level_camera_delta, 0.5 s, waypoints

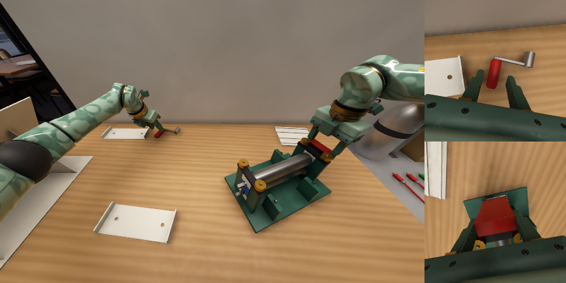R 336 315 312, 2 100 1, 40 0 -92, 64. L -260 396 531, 16 91 39, 94 -1 -35, 42. Base. Head 1 42. Camera 449, 0 67 74, 100 0 0

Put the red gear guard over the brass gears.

R500503500500500500494 L500500500 B500500500
